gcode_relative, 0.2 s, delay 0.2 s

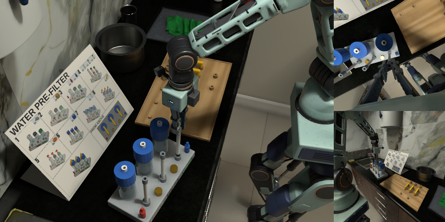R 456 181 204, 0 -1 -100, -37 -93 1, 14. Base. Camera 370 883 1082, 11 -65 -75, -98 -17 0

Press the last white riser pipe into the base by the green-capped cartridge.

G91 G1 X-0.7 Y-0.4 Z-12.4 A0.0 B0.0 C0.0 S0.0
